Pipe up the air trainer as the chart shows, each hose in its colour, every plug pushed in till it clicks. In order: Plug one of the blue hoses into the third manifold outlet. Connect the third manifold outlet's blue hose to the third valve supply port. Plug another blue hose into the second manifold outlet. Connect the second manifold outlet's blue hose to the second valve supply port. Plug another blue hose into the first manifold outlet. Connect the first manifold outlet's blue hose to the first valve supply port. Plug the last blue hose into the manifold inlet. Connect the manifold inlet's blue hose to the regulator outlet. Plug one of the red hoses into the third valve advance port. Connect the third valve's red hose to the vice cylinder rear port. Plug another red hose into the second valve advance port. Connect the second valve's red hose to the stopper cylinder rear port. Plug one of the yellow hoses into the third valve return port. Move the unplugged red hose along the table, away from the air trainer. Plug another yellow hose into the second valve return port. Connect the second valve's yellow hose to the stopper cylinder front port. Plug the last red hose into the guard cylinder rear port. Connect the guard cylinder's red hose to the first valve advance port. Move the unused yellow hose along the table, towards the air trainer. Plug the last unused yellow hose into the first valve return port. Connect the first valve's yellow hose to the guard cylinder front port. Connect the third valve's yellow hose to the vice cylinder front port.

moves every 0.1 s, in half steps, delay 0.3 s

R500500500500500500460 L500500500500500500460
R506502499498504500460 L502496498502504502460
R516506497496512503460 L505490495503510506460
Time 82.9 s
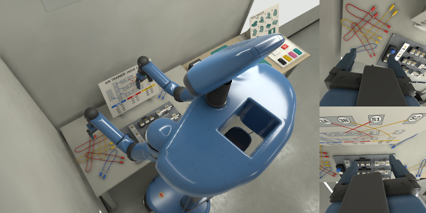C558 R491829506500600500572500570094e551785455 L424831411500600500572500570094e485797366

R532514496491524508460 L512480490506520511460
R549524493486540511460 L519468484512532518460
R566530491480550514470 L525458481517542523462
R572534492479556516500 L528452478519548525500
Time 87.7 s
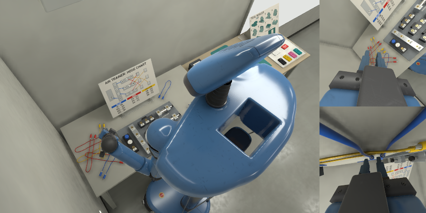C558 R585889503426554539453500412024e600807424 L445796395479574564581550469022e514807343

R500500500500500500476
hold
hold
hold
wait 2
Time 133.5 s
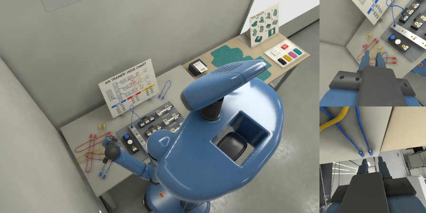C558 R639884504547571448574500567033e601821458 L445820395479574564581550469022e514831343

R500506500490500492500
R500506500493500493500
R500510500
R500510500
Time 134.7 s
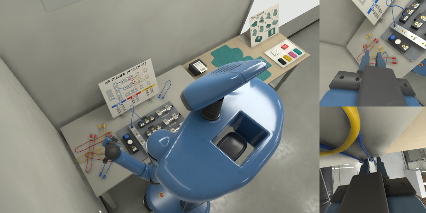C558 R639890504553561441575500567024e601815469 L445820395479574564581550469022e514831343

R500500500
hold
hold
hold
hold
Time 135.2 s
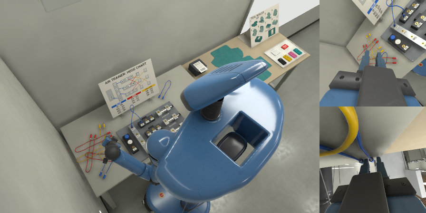C558 R640890504553561441575500567021e601814469 L445820395479574564581550469022e514831343

hold
R502488502
R503476506
R506464509
R509452513502498498500
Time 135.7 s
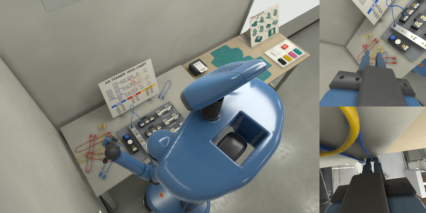C558 R640890504553561441575500567012e601814469 L445820395479574564581550469022e514831343

R510444519516486487500
R511442524528474476500
R506436531535470469500
R500428541538468466500
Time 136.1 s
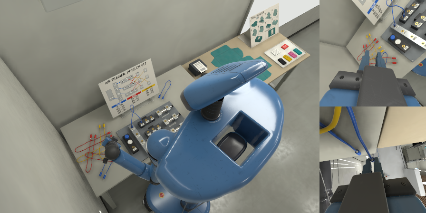C558 R641881507555562444573497568012e601817466 L445820395479574564581550469022e514831343

R489422549539468470500
R477422559536472477500
R466424566533478483500
R456430568531480490500
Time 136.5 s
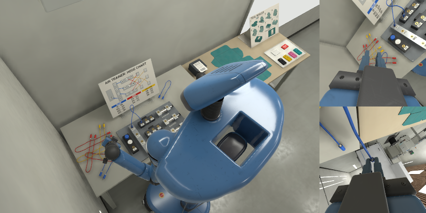C558 R642866514577558476552463577012e597825450 L445820395479574564581550469022e514831343

R450438567526482495500
R445446565520486498500
R445452562516488499500
R445456555515488501500
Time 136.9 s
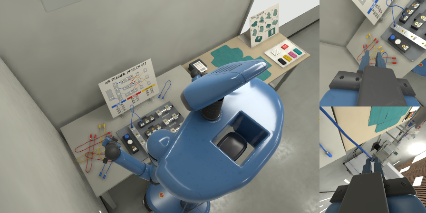C558 R633850528585552503534440572012e593826447 L445820395479574564581550469022e514831343

R446456549513490504500
R449454544513490504500
R454450537515492503500
R457446531515492505500
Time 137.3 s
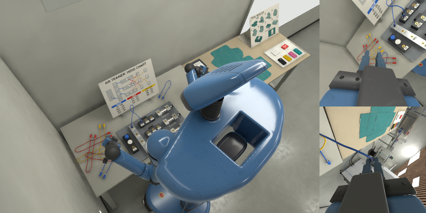C558 R621840541584551517528431567012e589823453 L445820395479574564581550469022e514831343

R462444524517492505500
R465440519517492505500
R468438512519494504500
R471438508520494506500
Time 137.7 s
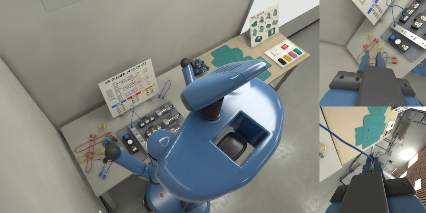C558 R611828549581551528526425561012e585820459 L445820395479574564581550469022e514831343

R474436503520494506500
R477436498520496506500
R481436496520496506500
R482434493522496508500
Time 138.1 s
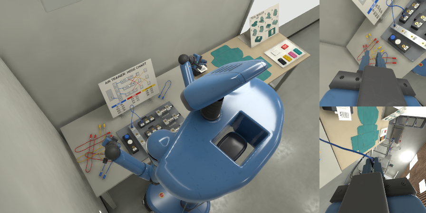C558 R604815552577550540527418551012e582819460 L445820395479574564581550469022e514831343

R484428489524496508500
R485424485524494510500
R484420481529494511500
R486414478531494512500
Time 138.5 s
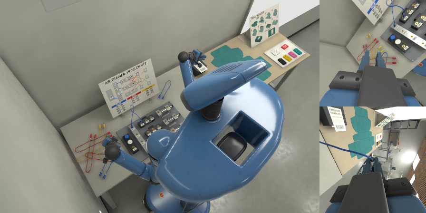C558 R599800551573547550530413538012e580819460 L445820395479574564581550469022e514831343

R488416478531494512500
R490426480527496511500
R493446483518498507500
R496464491509500504500
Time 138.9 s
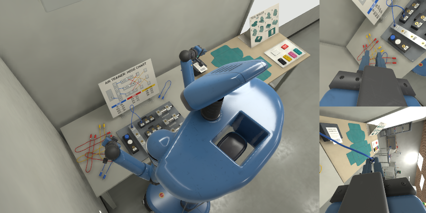C558 R596782546566540563537409520012e578818460 L445820395479574564581550469022e514831343

R497480494504500501500
hold
hold
hold
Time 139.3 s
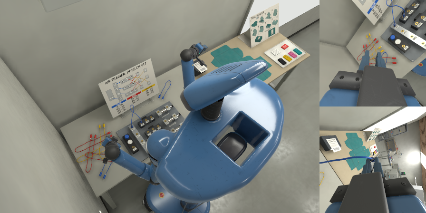C558 R594771543563536569541409510012e576816462 L445820395479574564581550469022e514831343

hold
hold
hold
hold
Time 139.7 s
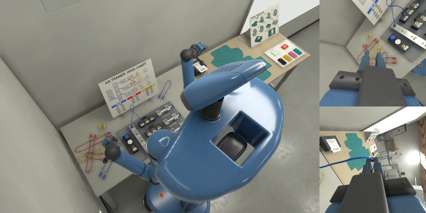C558 R594771543563536569541409509012e575816462 L445820395479574564581550469022e514831343

hold
hold
hold
hold
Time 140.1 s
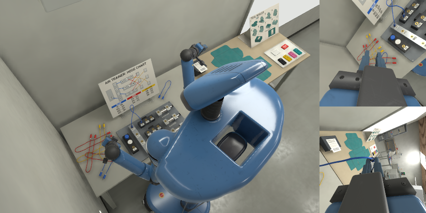C558 R594771543563536569541409510012e575816462 L445820395479574564581550469022e514831343

hold
hold
hold
hold
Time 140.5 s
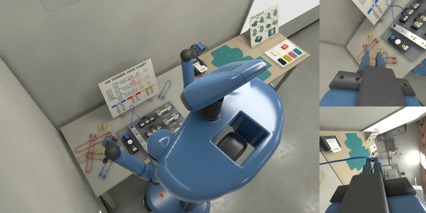C558 R594771543563536569541409510012e575816462 L445820395479574564581550469022e514831343

hold
hold
hold
hold
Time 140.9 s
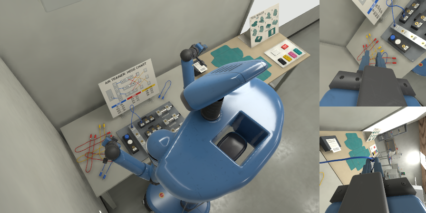C558 R594771543563536569541409510012e575816462 L445820395479574564581550469022e514831343

hold
hold
hold
hold
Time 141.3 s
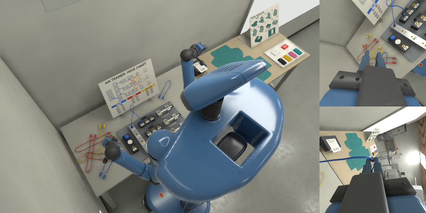C558 R594771543563536569541409510012e575816462 L445820395479574564581550469022e514831343

hold
hold
hold
hold
